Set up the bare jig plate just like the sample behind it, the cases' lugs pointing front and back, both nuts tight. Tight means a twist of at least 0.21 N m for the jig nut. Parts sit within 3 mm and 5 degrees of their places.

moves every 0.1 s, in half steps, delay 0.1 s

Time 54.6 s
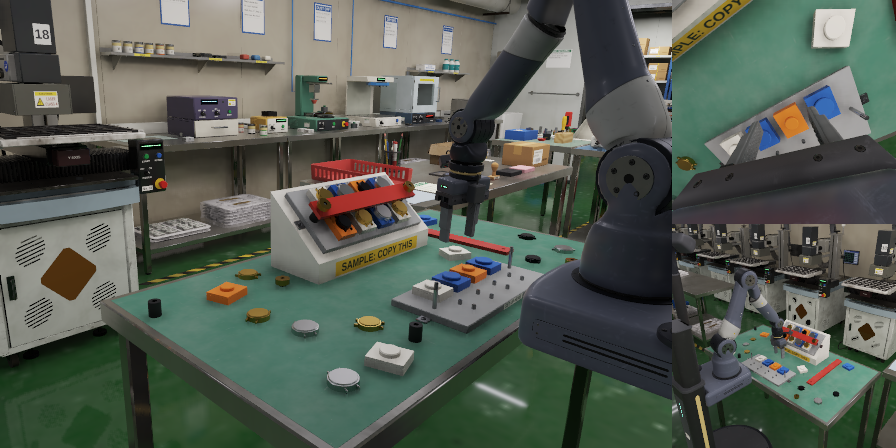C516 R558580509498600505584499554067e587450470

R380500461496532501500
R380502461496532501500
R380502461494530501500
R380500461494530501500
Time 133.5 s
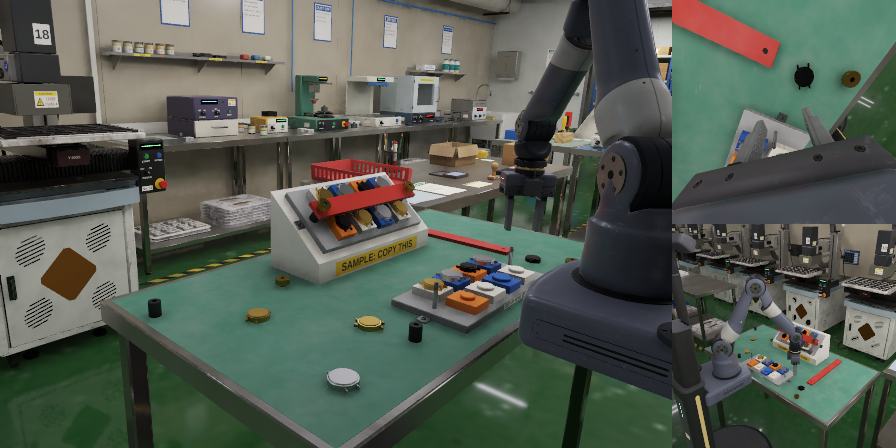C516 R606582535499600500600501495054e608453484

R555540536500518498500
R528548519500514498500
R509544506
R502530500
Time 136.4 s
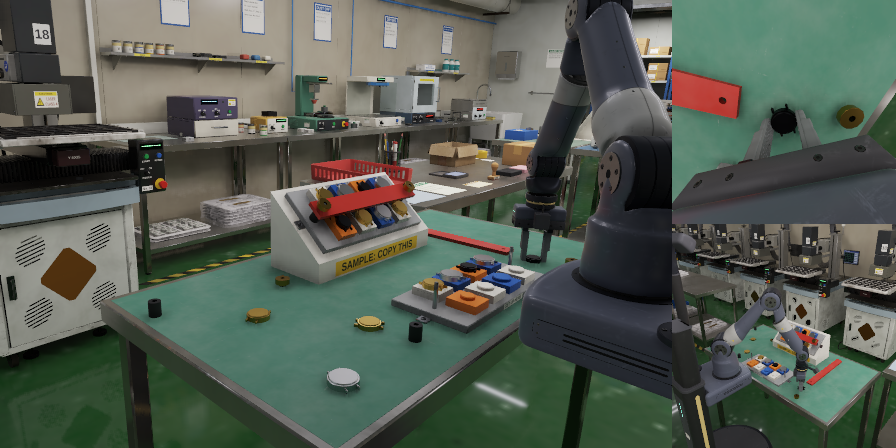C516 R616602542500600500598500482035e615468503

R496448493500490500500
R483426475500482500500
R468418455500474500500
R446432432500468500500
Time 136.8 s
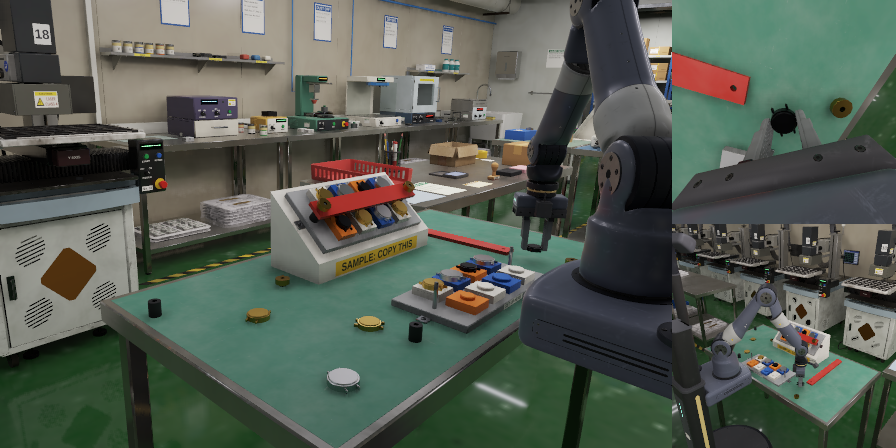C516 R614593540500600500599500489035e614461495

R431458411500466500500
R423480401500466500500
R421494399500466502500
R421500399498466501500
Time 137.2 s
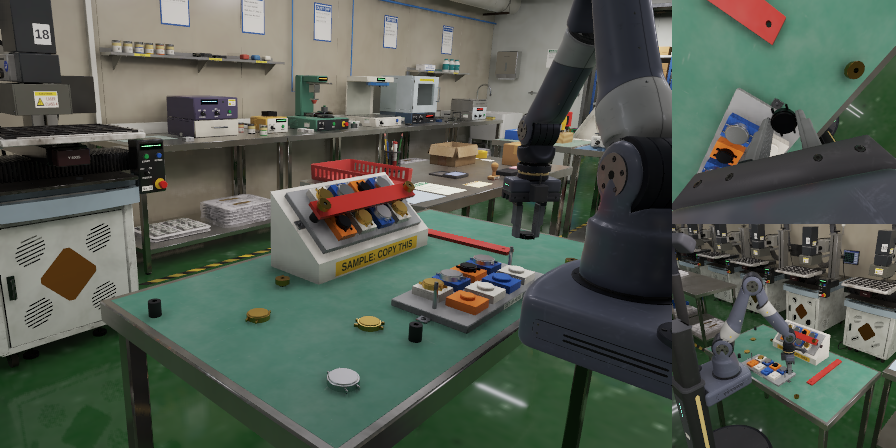C516 R601582523501600501599499514035e607450479

R421500399498466501500
R419500398500466502500
R419502398500466502500
R419502398498466501500
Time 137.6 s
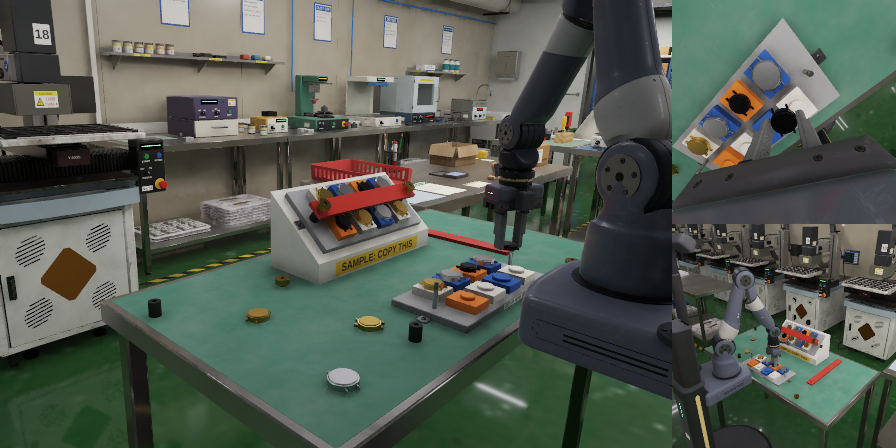C516 R582582498500600501591499542035e597446465

R419500398498466501500
R421500399498466501500
R424504404500468502500
R439516422500472502500
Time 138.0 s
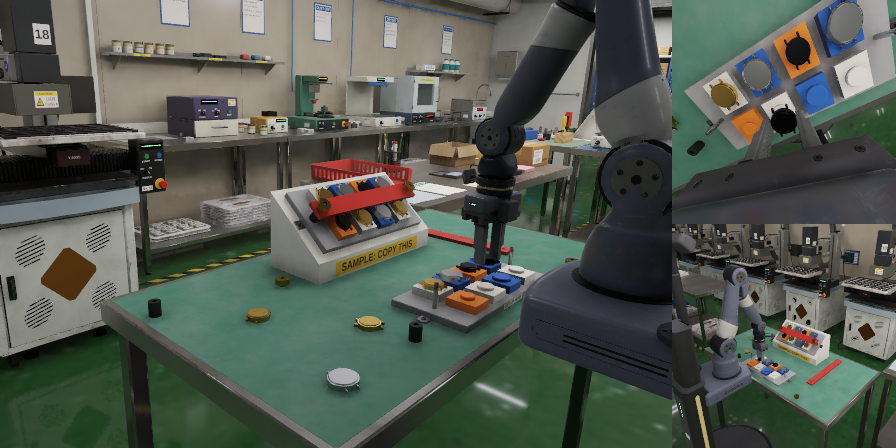C516 R567582479501600501579499561035e591445457

R459530447498480501500
R477534474498488501500
R492530492
R498520500
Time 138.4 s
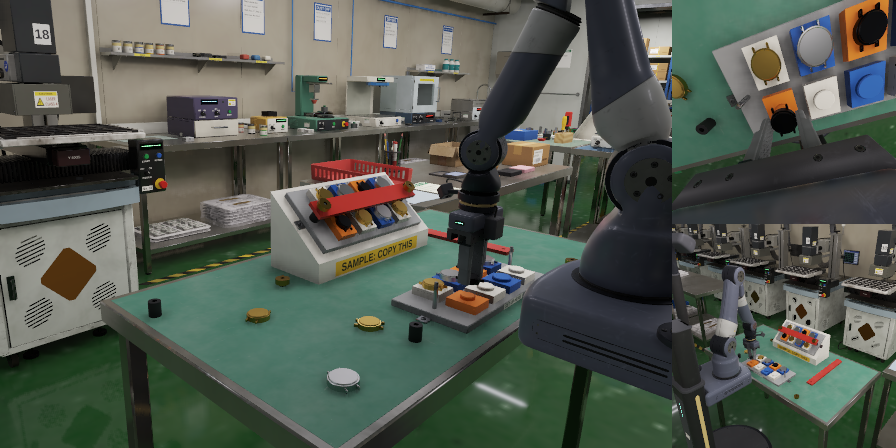C516 R557587466500600501569499573035e580448454

hold
hold
R502500500
hold
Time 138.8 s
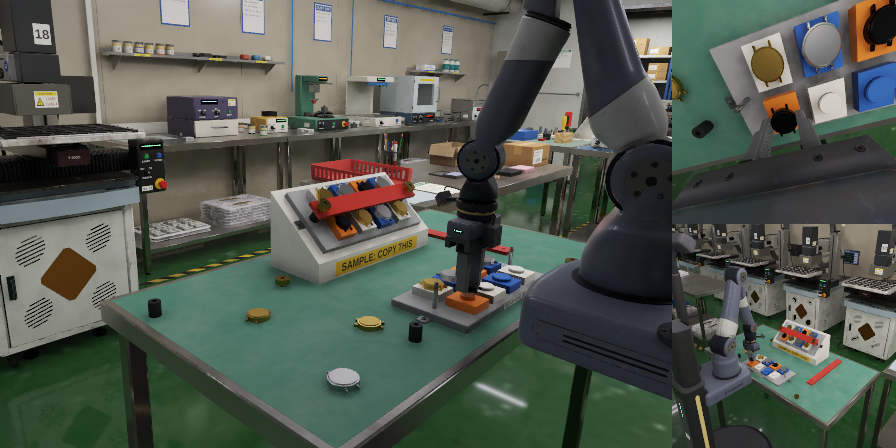C516 R557590466500600501568500573035e577449456

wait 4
R501500502
hold
hold
hold
R502508500
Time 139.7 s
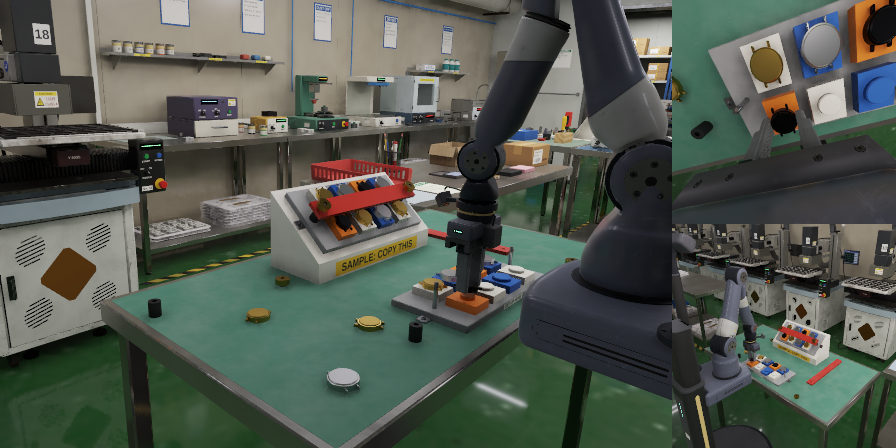C516 R557590466500600501569500573035e577450456

R502516499
R502518500
R502514500
R502512500
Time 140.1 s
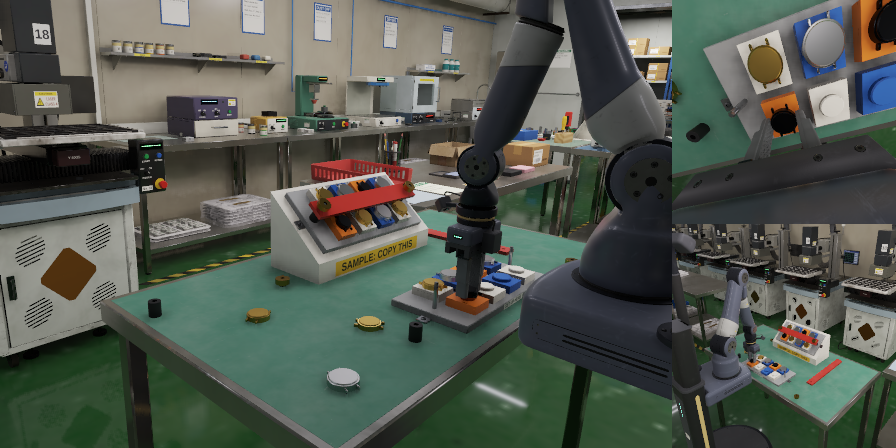C516 R557593466500600500569500573035e573451458

R500510502
R500506502500498500500
hold
R500504500500500500500
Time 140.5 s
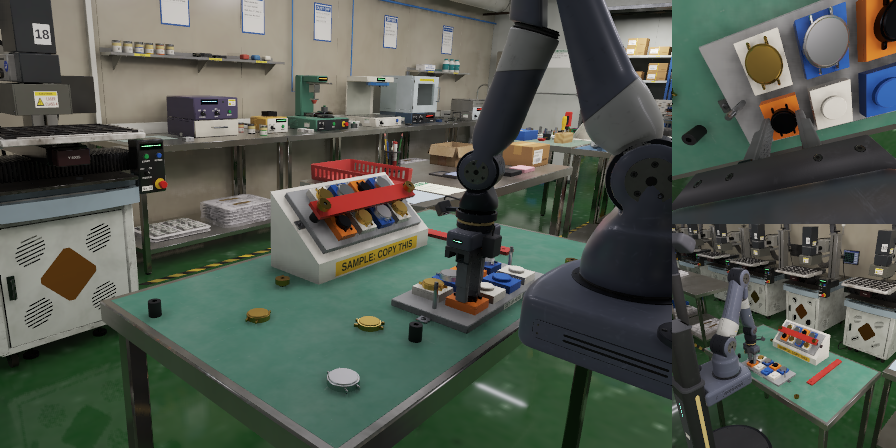C516 R557595466500600500568500573035e572453459

hold
hold
R500500500
hold
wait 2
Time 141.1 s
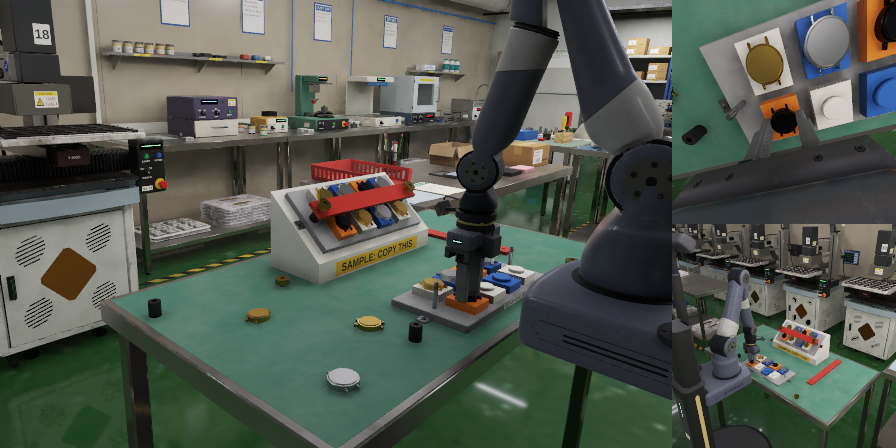C516 R557595466500600500568500573035e572453458

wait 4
R502500500500500500510
R502500500500500500508
hold
hold
hold
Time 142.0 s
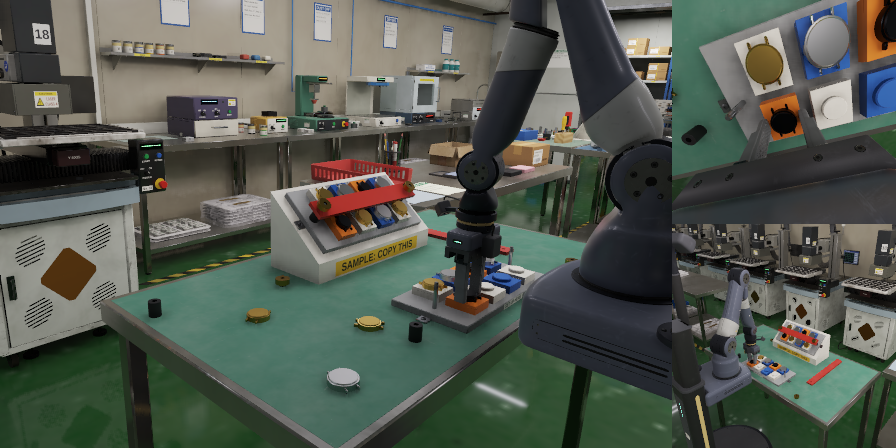C516 R557595466500600500568500573043e571453459

R500488500500502500500
R500470500500504500514
R488454499500510500500
R470444497500520500500
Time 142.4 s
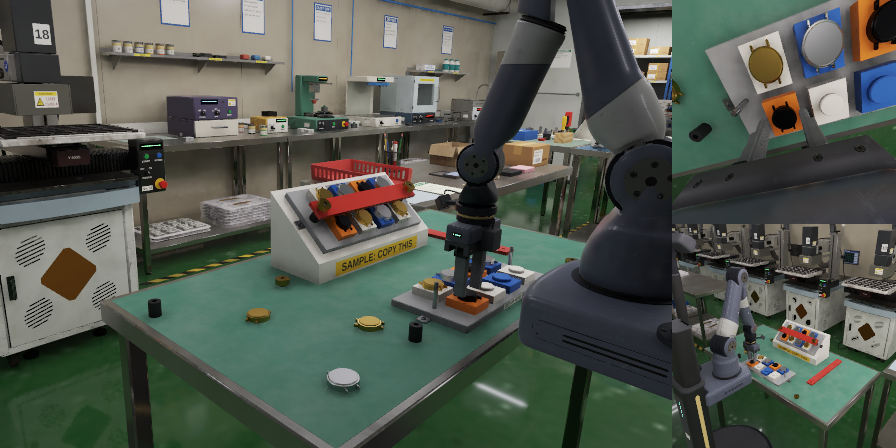C516 R557591466500600500570500571049e575450457

R439450496500530500500
R409468493500536500500
R389484490498540500500
R383494489498540501500
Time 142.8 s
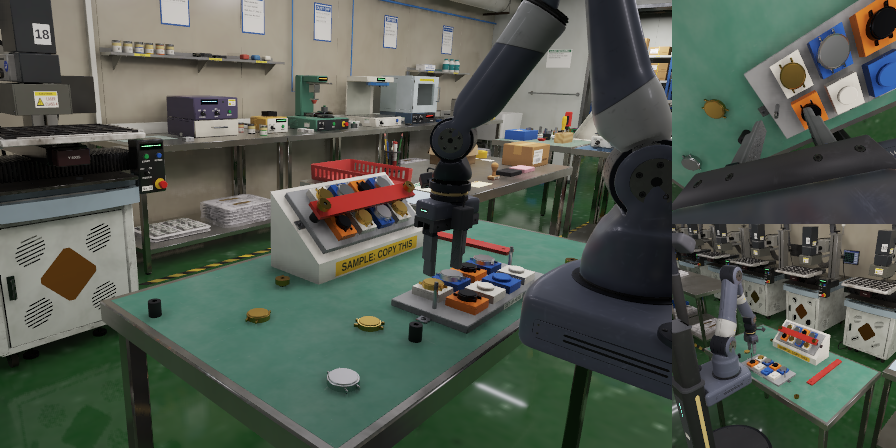C516 R541582464500600501585499553057e580447450

R385500489500540502500
R383500489500540502500
R385500489500540500500
R385498489500540502500
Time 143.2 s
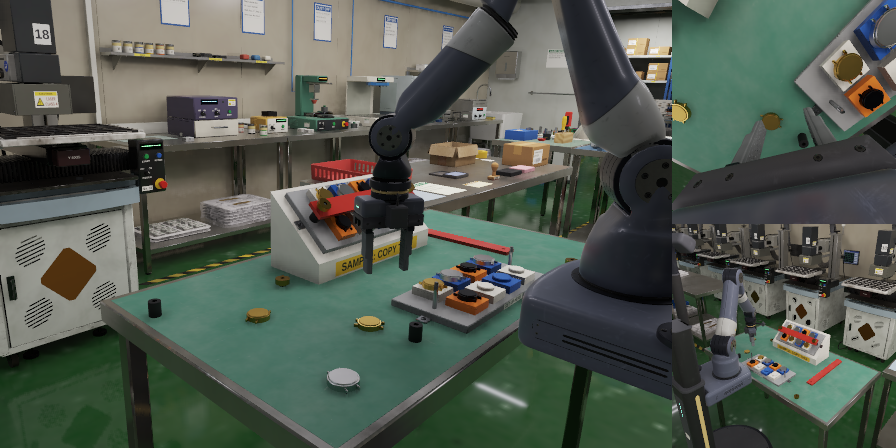C516 R516581461500600500597500526057e567453449

R383498489500540502500
R383498489500540502500
R385500489500538502500
R385500489500540502500
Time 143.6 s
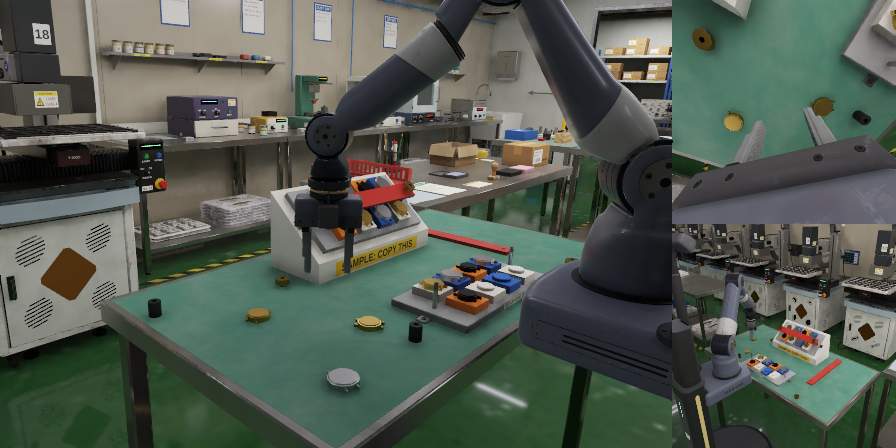C516 R490582458501600500600500496057e553463448

R391506490500538502500
R403518491500534502500
R428532493500530502500
R460544497500524502500
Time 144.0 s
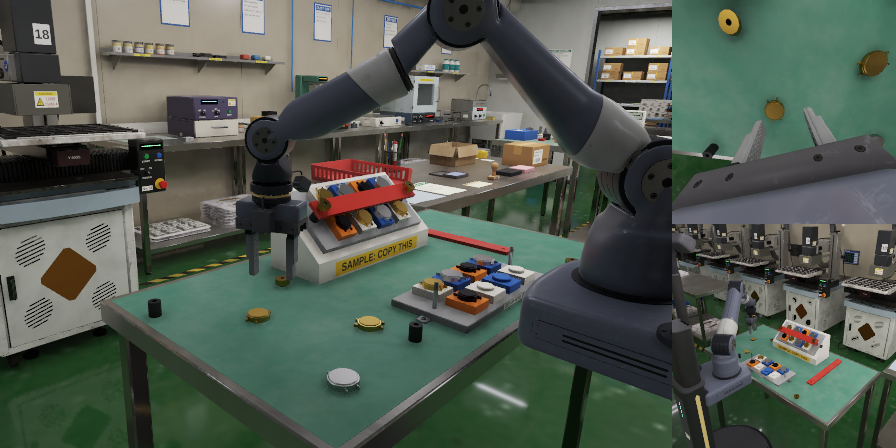C516 R468585456501600500595499469057e540477448

R485542501500514502500
R498532501
R500518500
R502510500
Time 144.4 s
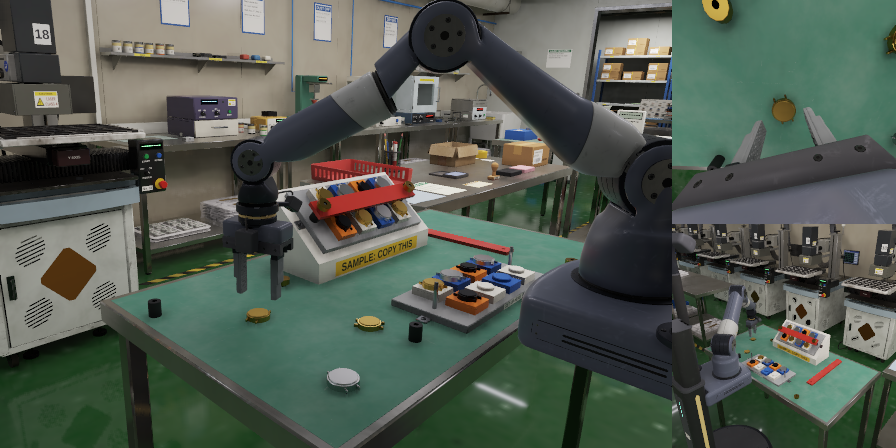C516 R464593456500600499592500461057e534486448

hold
hold
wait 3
R504496499
hold
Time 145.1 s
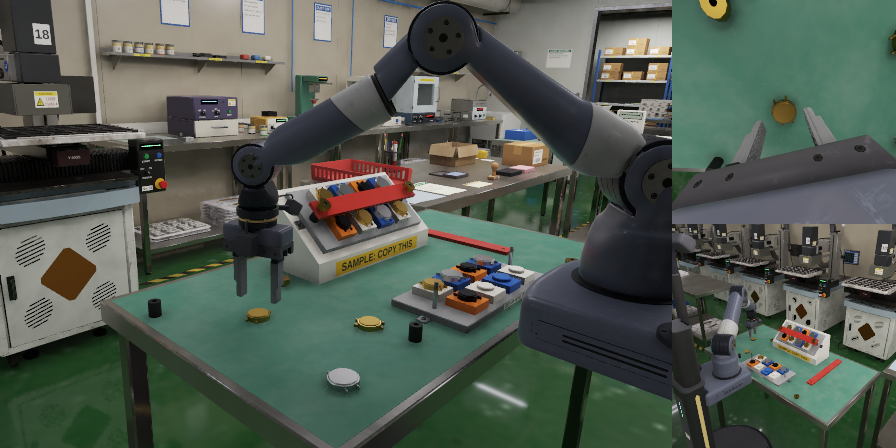C516 R464594456500600499592500461057e534486448

hold
hold
R502516500
R502534500
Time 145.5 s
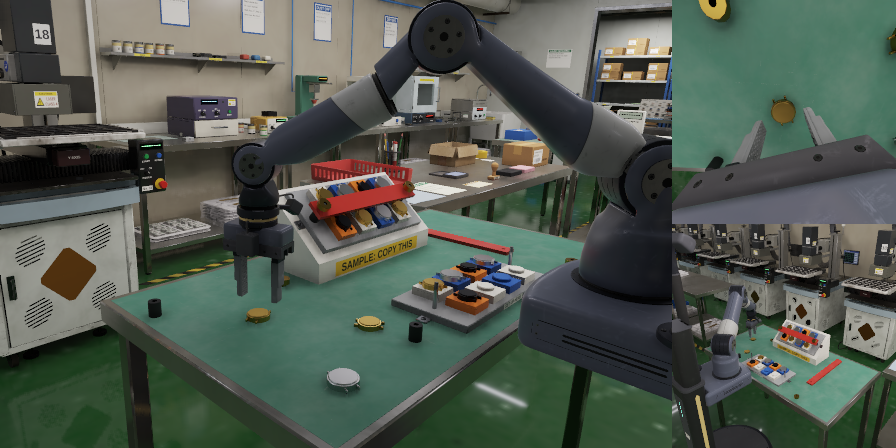C516 R464594456500600499592500461057e534485448

R502542500
R502536499500502500500
R502522500
hold
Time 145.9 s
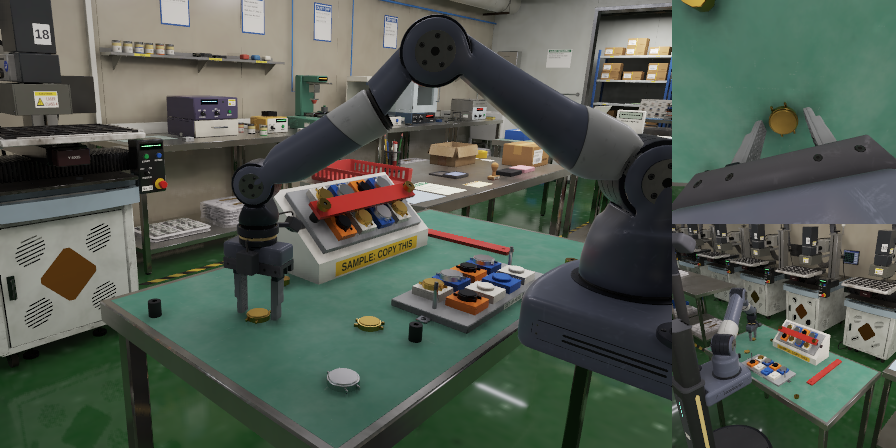C516 R464602455500600499592500460057e531490448

hold
R502496499500500500472
hold
hold
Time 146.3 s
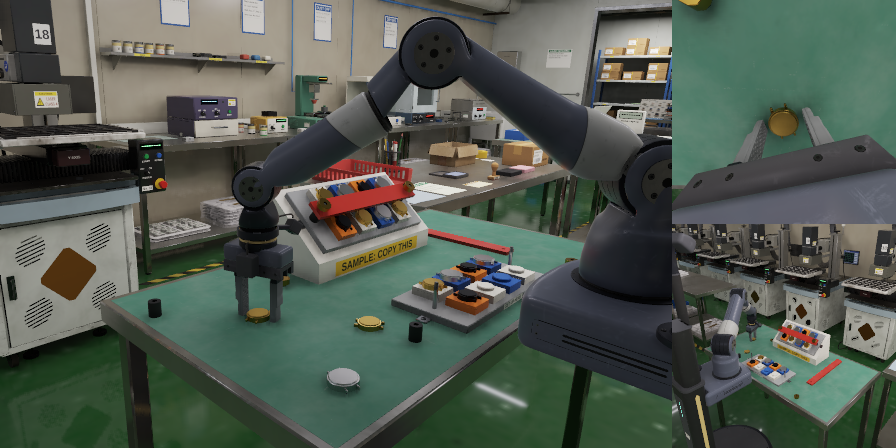C516 R464603455500600499592500460049e531491448

hold
hold
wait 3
R506476501500494500500
R514452503500488500500
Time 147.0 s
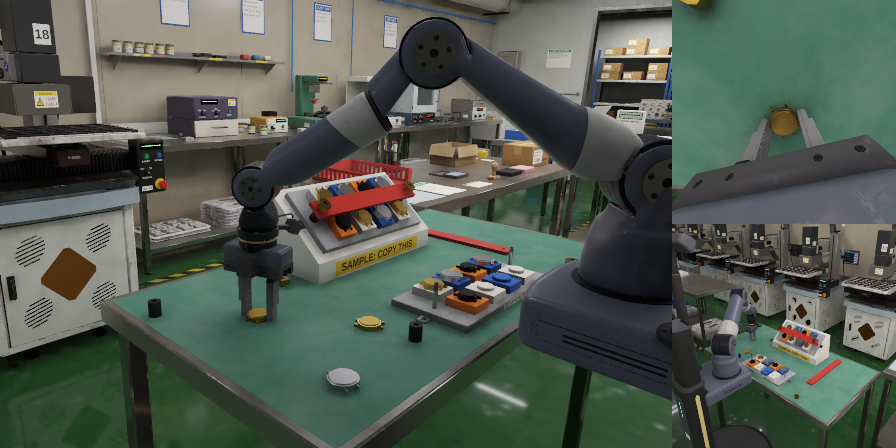C516 R464603455500600499592500460040e531491448

R539434507502480500500
R567430514500472500500
R592440518500466500500
R608458522500464500500
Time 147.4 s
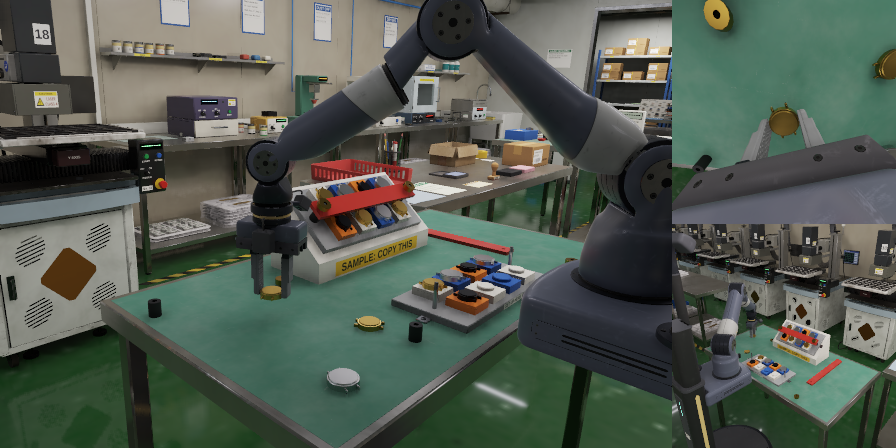C516 R472590457500600500597500474040e539478448

R618472524500464500500
R622478525500462498500
R622486525500462498500
R620492523500464498500
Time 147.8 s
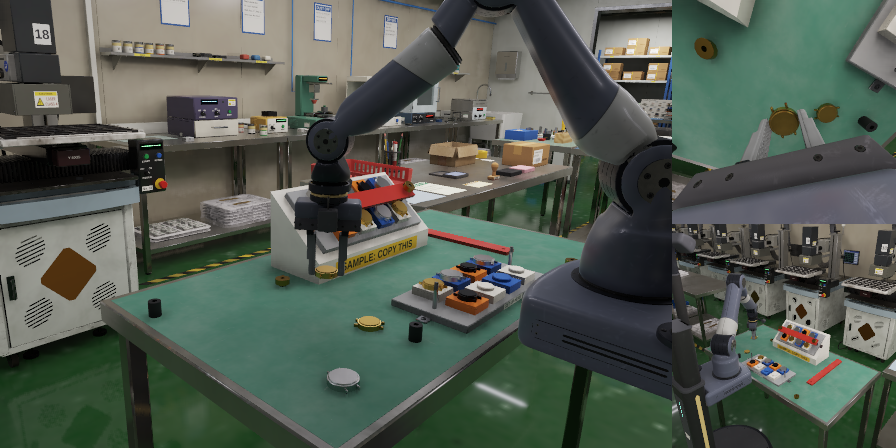C516 R496583463499600500600501502040e554462450

R620496523500464498500
R622498525500464498500
R619498526500464500500
R620498524500464500500
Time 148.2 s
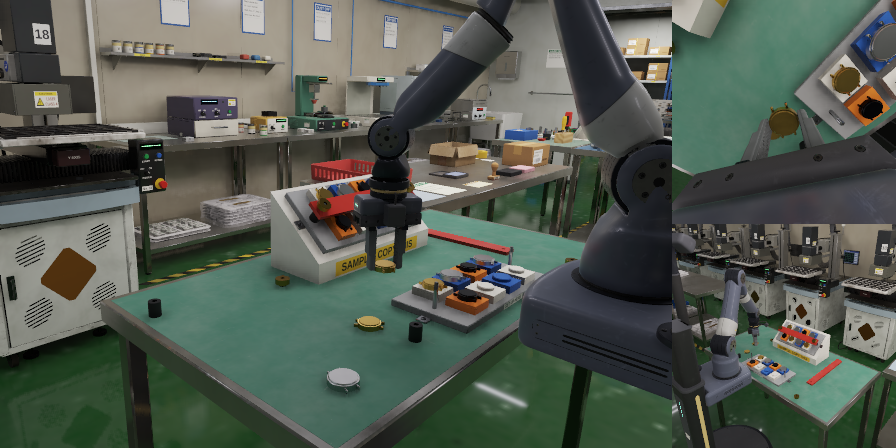C516 R525582469500600500595500532040e571452453

R622500525500462498500
R622500525500462498500
R620502524500464498500
R614508523500466498500
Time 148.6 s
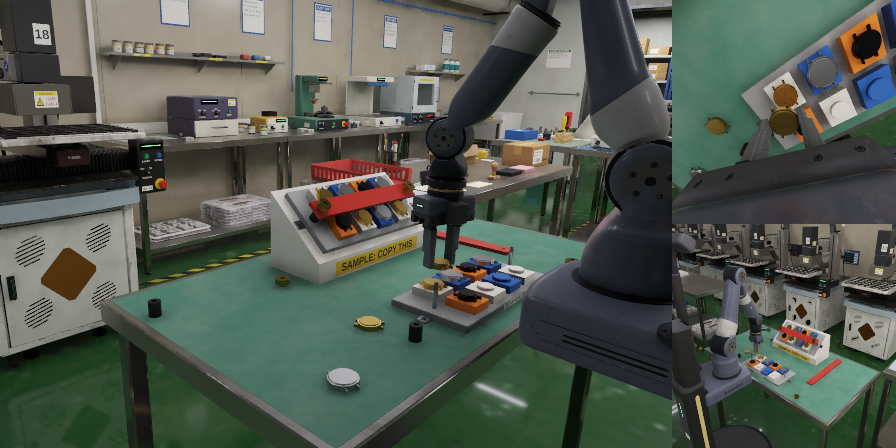C516 R548582474499600500584501554040e581447455

R594518520500470498500
R562526515502478499500
R533530510502486499500
R511528505
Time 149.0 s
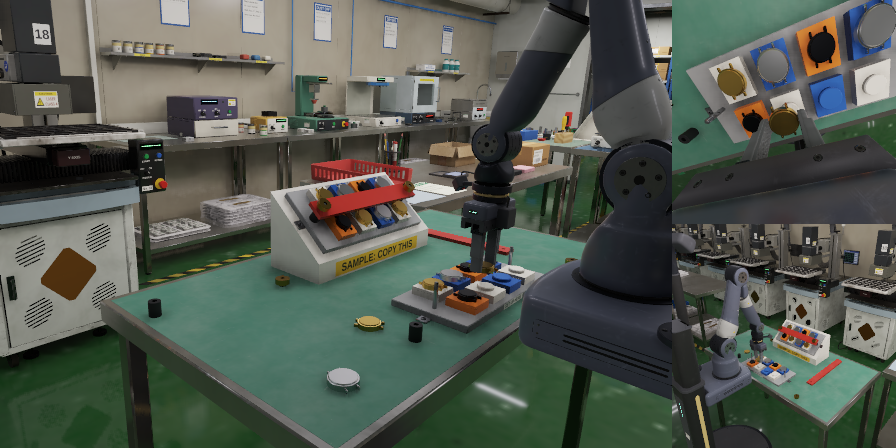C516 R567586478500600500570500571040e588447460

R502518500
R500506500
hold
hold
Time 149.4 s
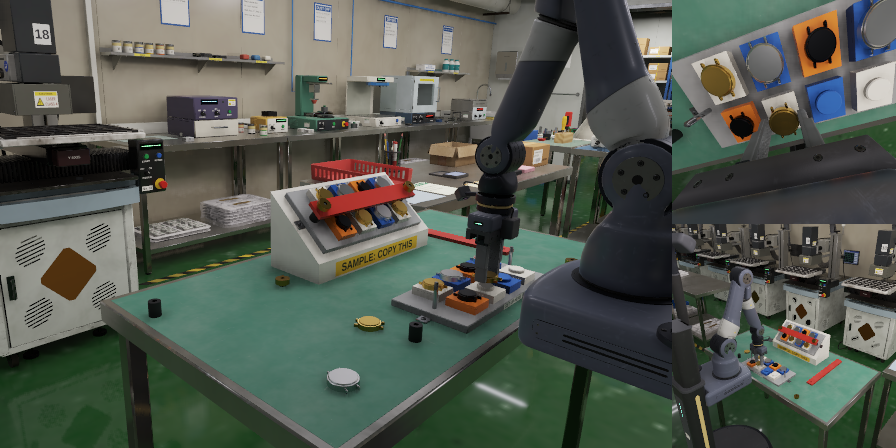C516 R569590478500600501569499573040e584449464

hold
R500500500
R500502502
hold
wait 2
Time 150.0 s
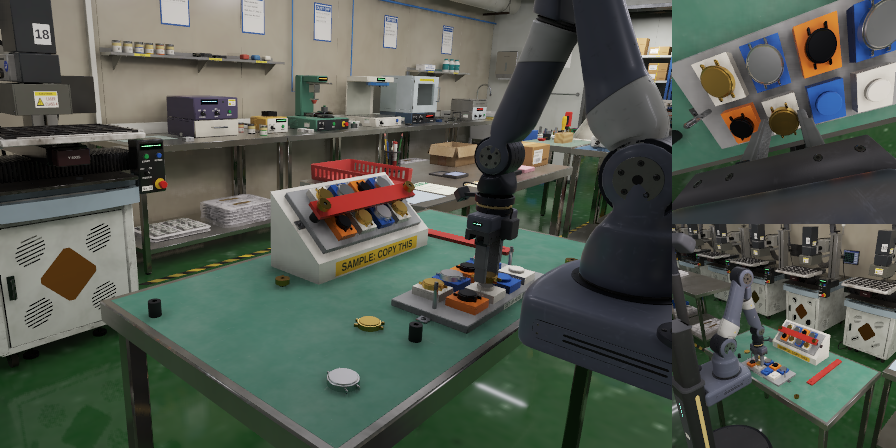C516 R569590479500600501569499573040e584449464

R500508500
R500516500500502500500
R500518500
R500516500
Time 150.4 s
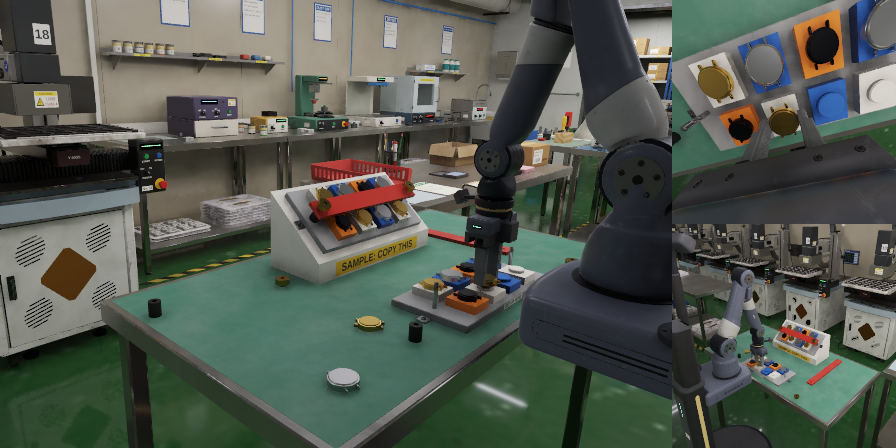C516 R568592479500600501569499572040e582450466

R500512500
R500510500
hold
hold
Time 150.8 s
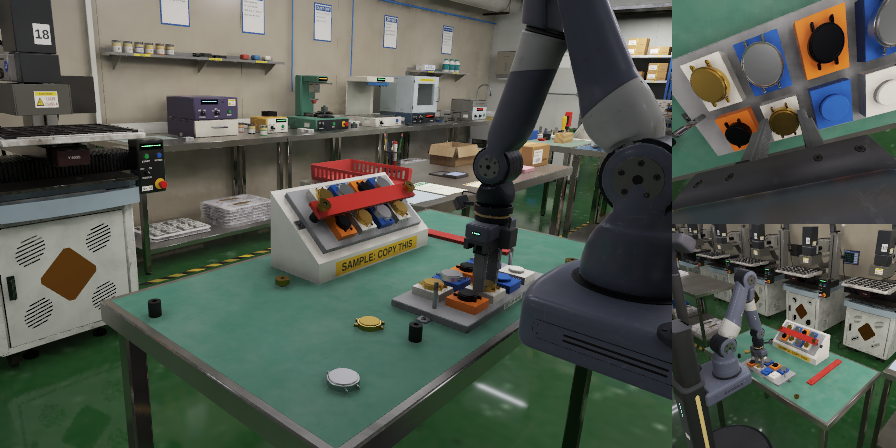C516 R568595479500600500569499572040e579452468

R500500500
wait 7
R500500500500500500510
R500500500500500500508
hold
hold
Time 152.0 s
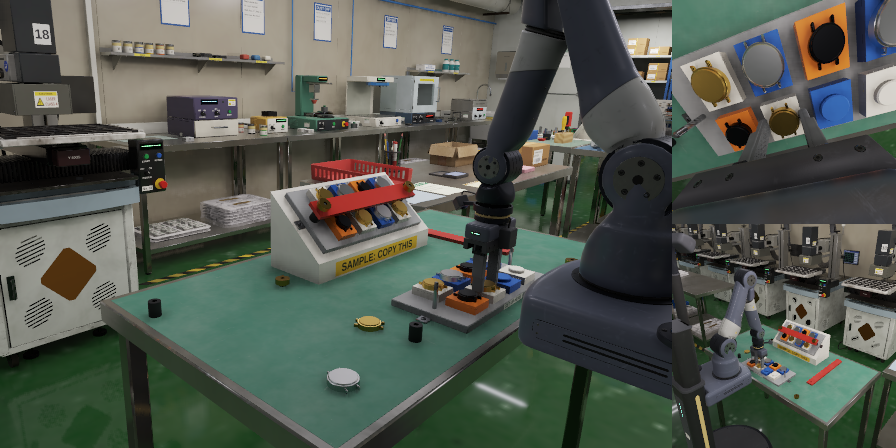C516 R568595479500600501569499572048e579452468

hold
R502488500
R500472498500502502514
R489460487500504502500
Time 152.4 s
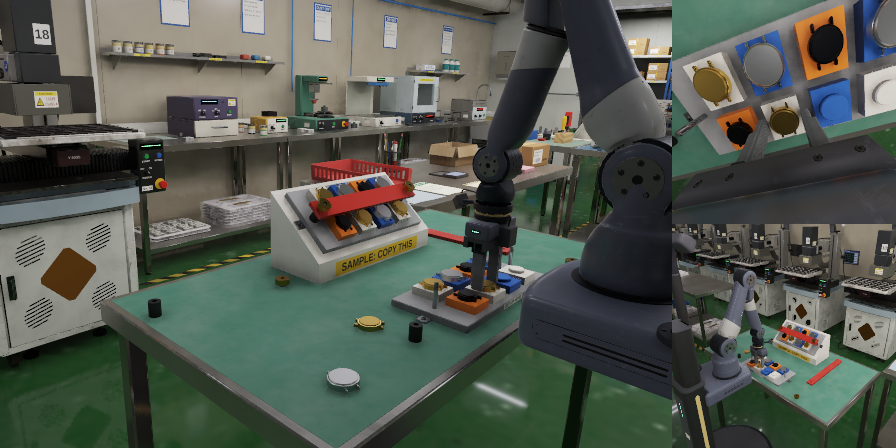C516 R568593479500600501569499572050e580452468

R473458469500504500500
R451466447500506500500
R433484428498510500500
R419496417498510500500
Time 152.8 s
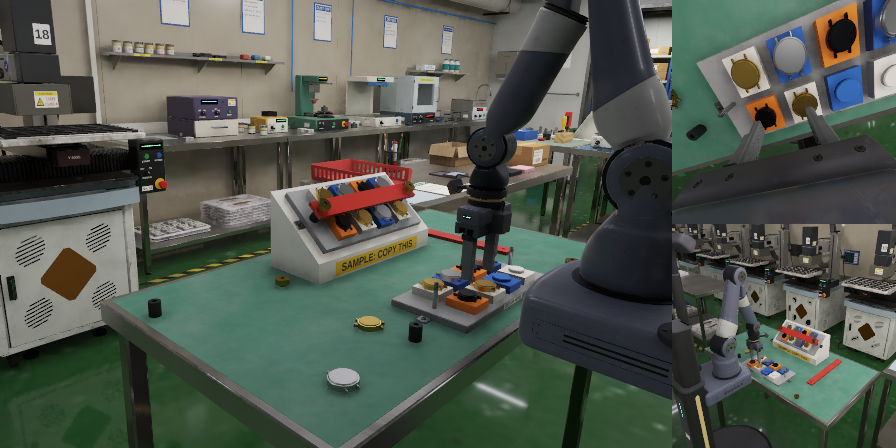C516 R560585470500600501572500569062e585446456

R416500414498510500500
R418500415498510501500
R416500412498510501500
R418500415500510502500
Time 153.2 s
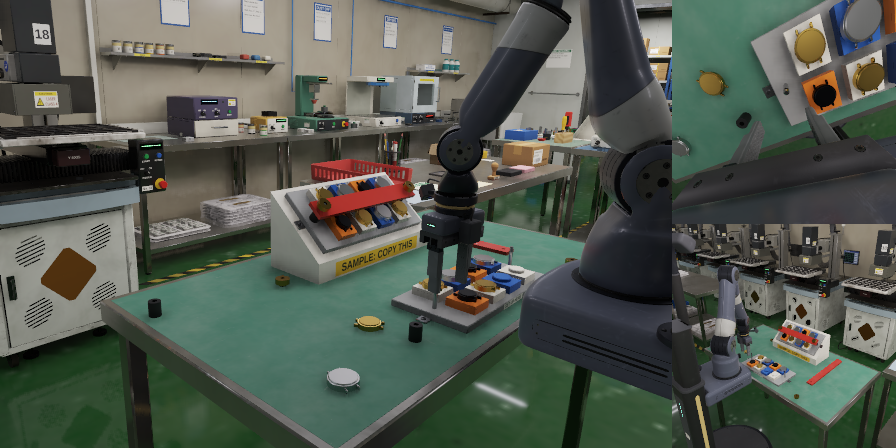C516 R540585449500600500578499562062e574449443

R418500415500510502500
R418502415498510500500
R416502414498510500500
R418500415498510501500
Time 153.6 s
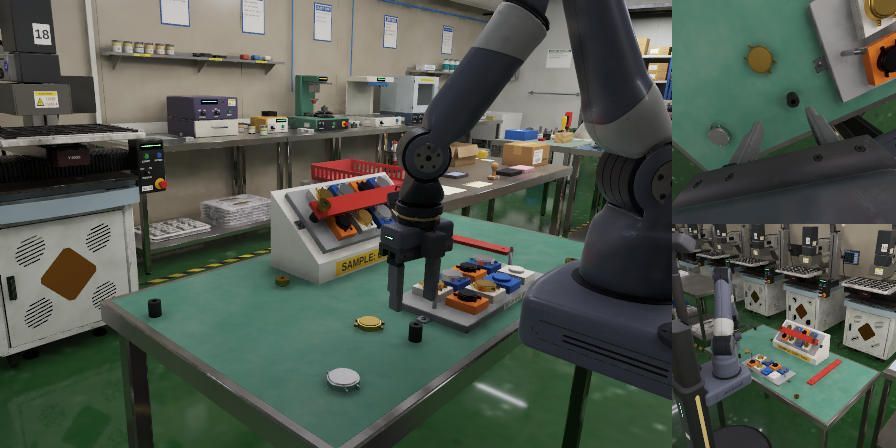C516 R522585430501600501583499556062e565453434

R420500415498510501500
R421502417498510501500
R425506425498510500500
R442516441500508500500
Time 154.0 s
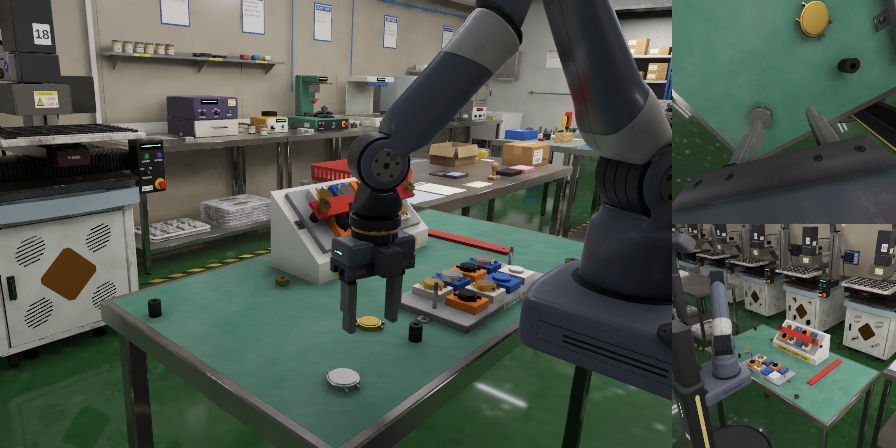C516 R507586414500600500586500551062e559458427

R462528462500506502500
R484532482
R495530495
R502520500
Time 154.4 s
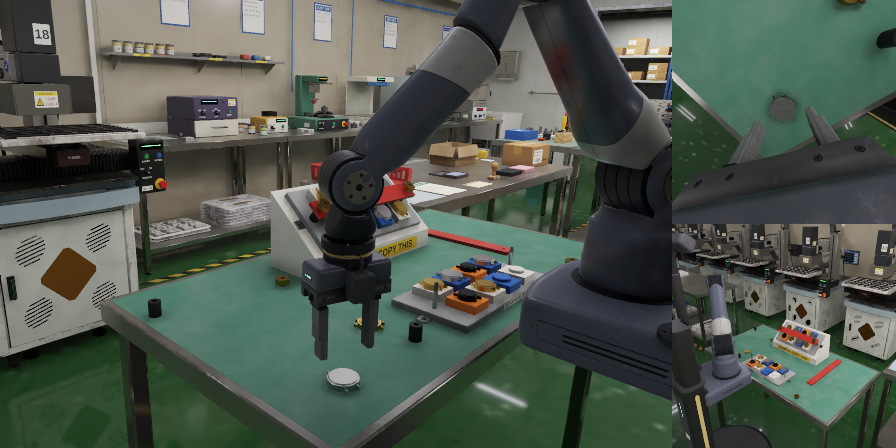C516 R500592406500600500588500548062e551465421

R501508502
hold
R502500500
R502500500
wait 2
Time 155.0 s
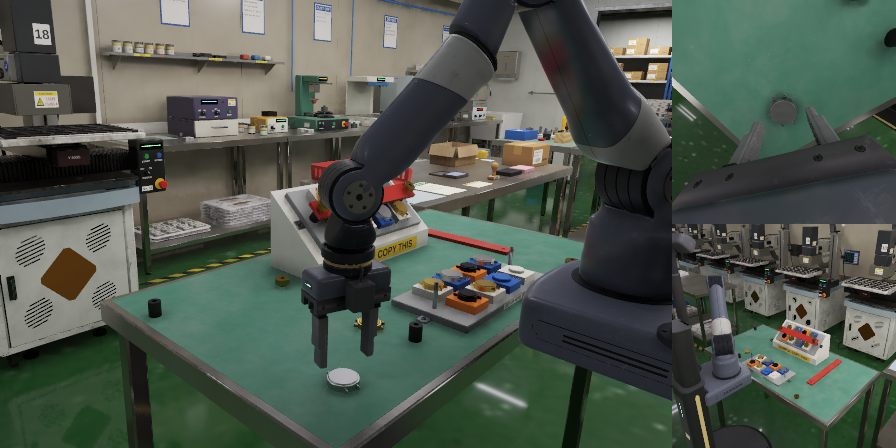C516 R500594406500600500588500548062e550467421

R502510500
R502528500
R500538500
R500538500
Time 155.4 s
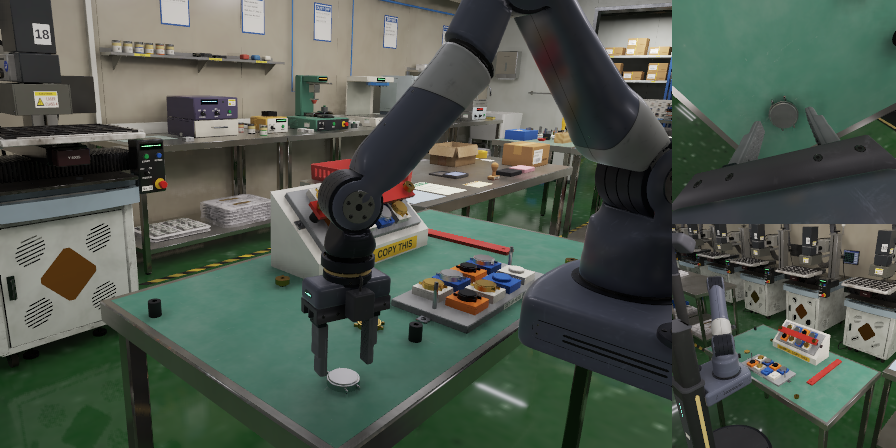C516 R500599406500600500588500548062e547470420

R502528500
R501512502
hold
R502498500500502500472
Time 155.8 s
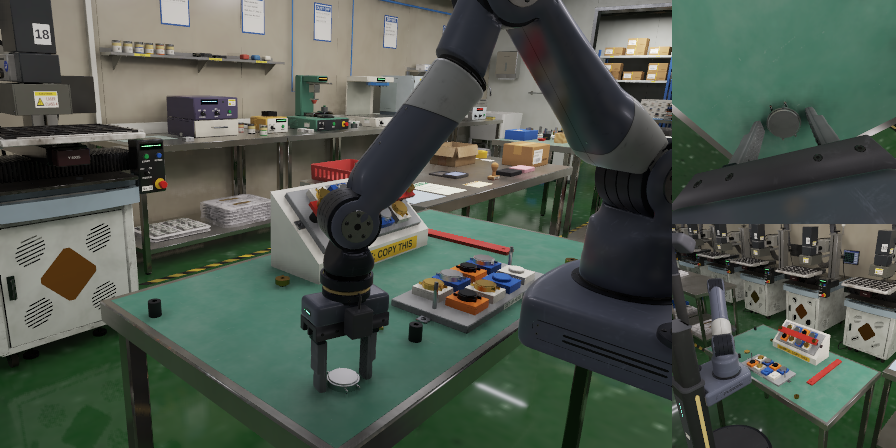C516 R500603406500600500588500548062e545472419

hold
R502498500500500500500
hold
hold
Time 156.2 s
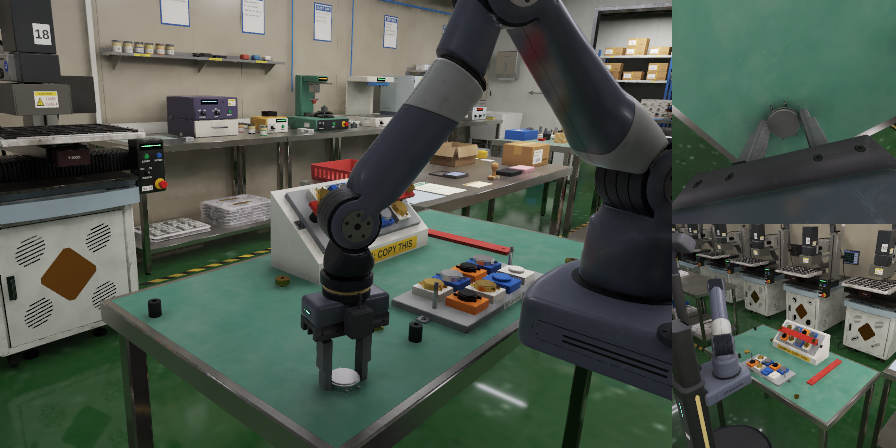C516 R500603406500600500588500547046e545472419

hold
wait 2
R503478503
R508454508500498500500
R526436527500494500500
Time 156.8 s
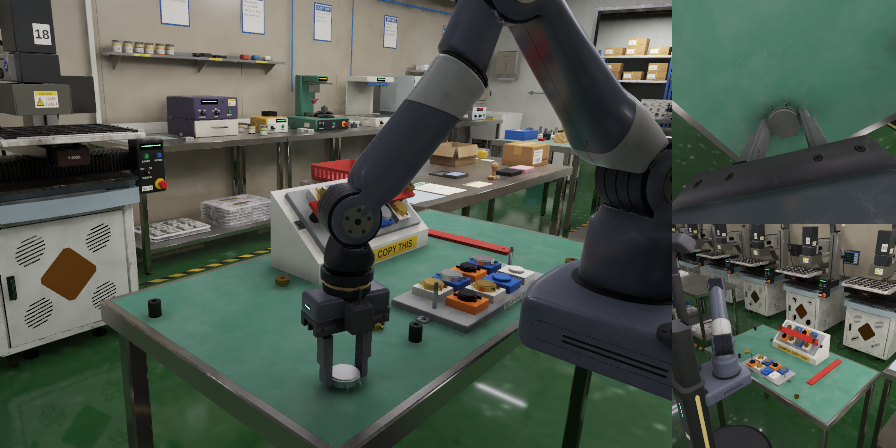C516 R501598407500600500588500548045e548469420

R547436546500492500500
R565444565500492500500
R576456576500492500500
R579470581500492498500
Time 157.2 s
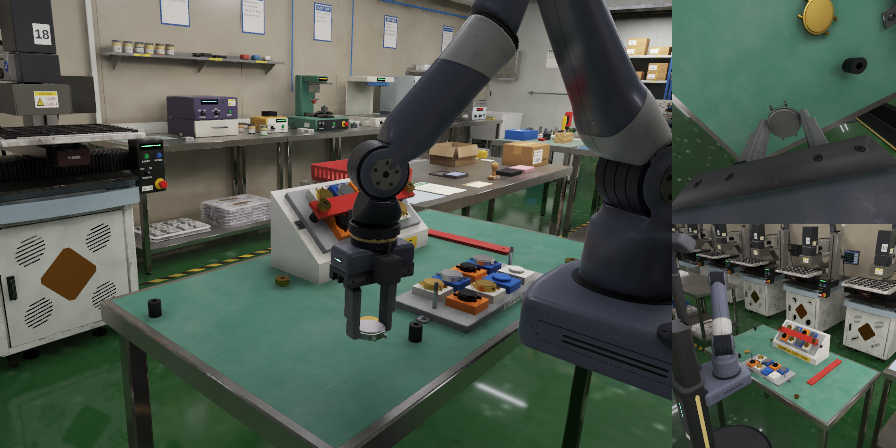C516 R511587418499600500585501552045e557459426

R582480585500492498500
R584488586500490500500
R584492586502490500500
R584494586502492499500
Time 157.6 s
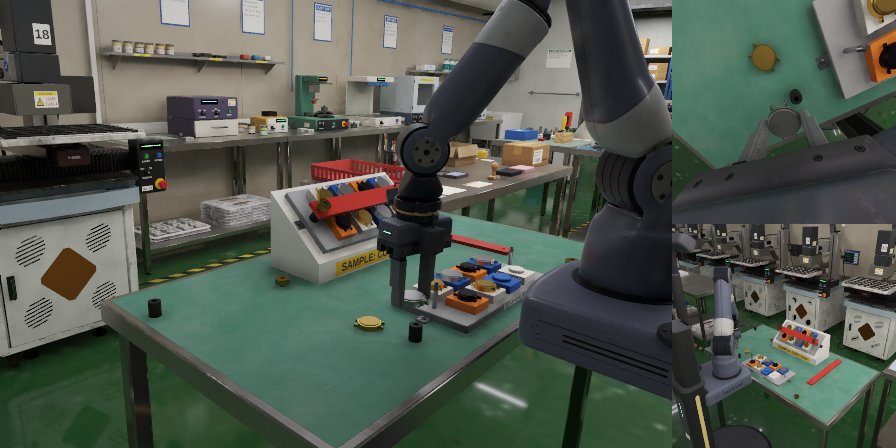C516 R530583438499600499581501559045e572450438

R584496588502492499500
R586498588502490499500
R584500586500490500500
R586500586500492500500
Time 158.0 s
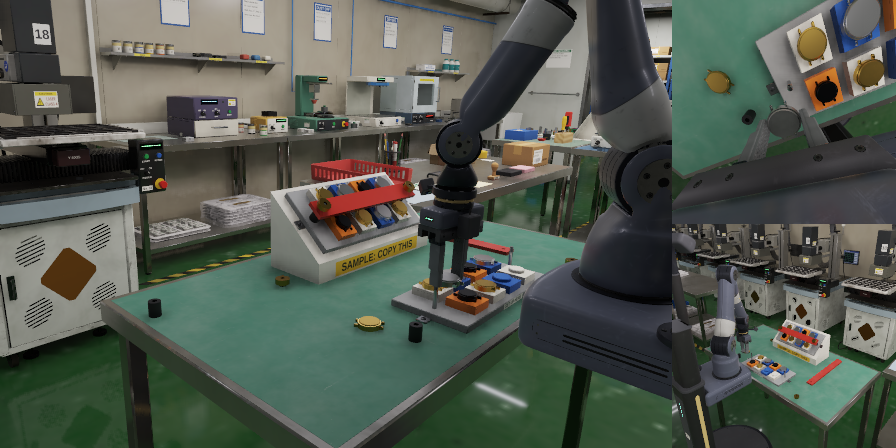C516 R546582455500600500577500563045e579447445

R582500585502492499500
R584500588502490499500
R584500588502490499500
R584502588502492499500
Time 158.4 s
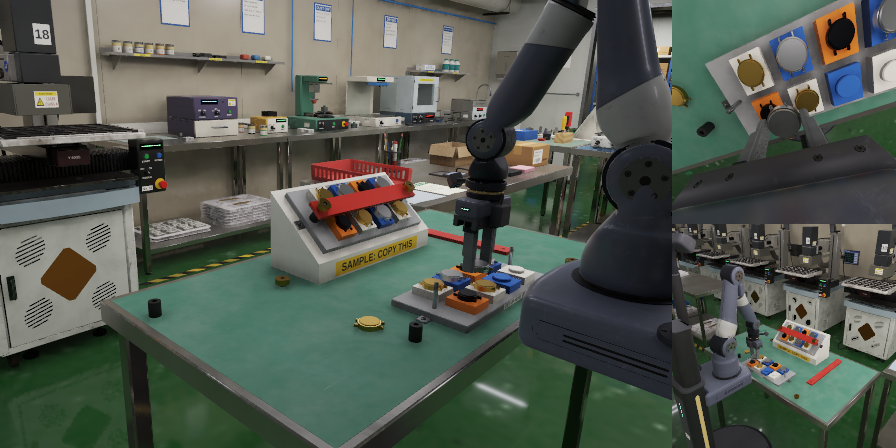C516 R566582476499600499572501569045e591445456

R579508583502492499500
R564518567502492499500
R543528545
R523530524500498498500
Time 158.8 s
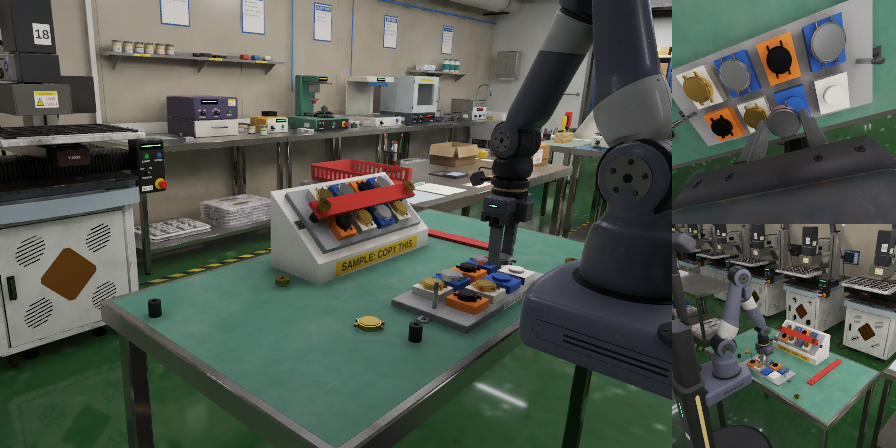C516 R578585489499600500569501572045e595446463

R508528510500498498500
R500518502
hold
hold
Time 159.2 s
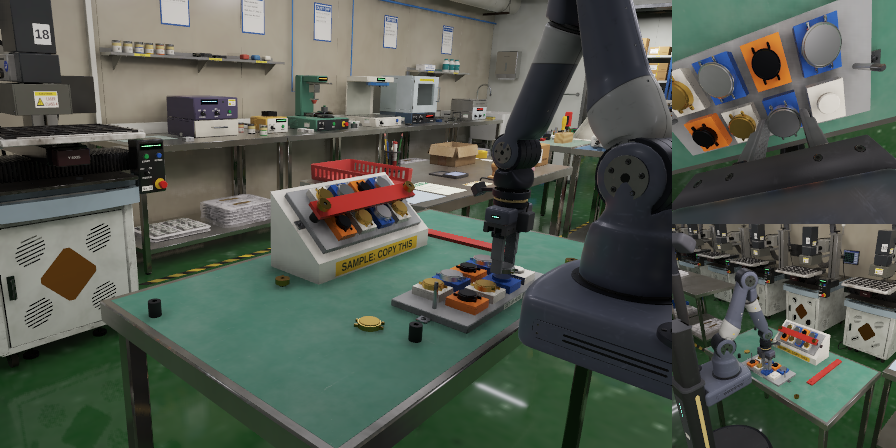C516 R580590491500600500568500573045e592449471

R501500502
hold
hold
R500508498500502500500
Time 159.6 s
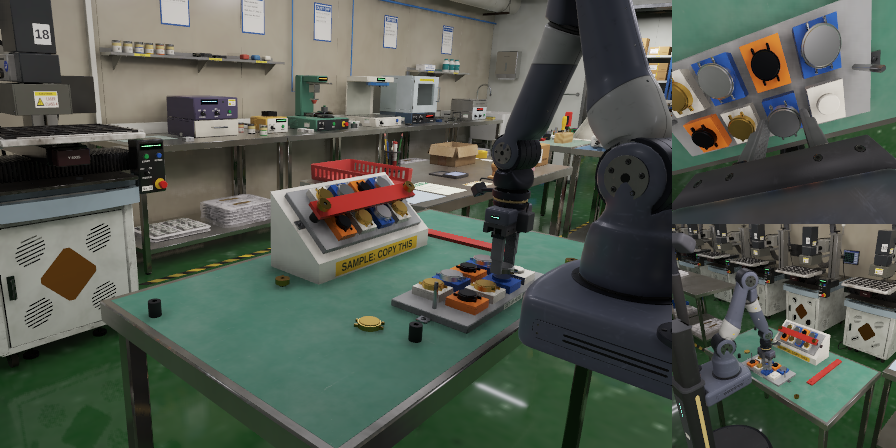C516 R580590491500600500568500573045e592450472

R500518498500504500500
R500518498
R502514500
R502512499
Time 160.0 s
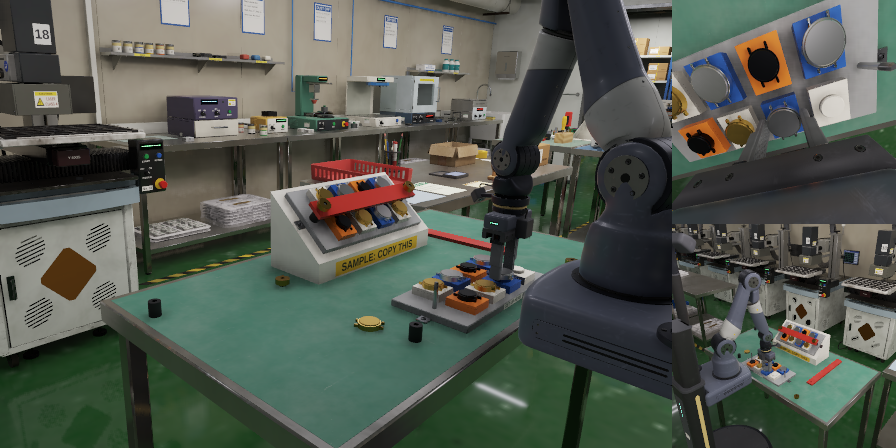C516 R580593491500600500570500572045e590451475

R500510500
hold
R500502500
hold
hold
R500500500
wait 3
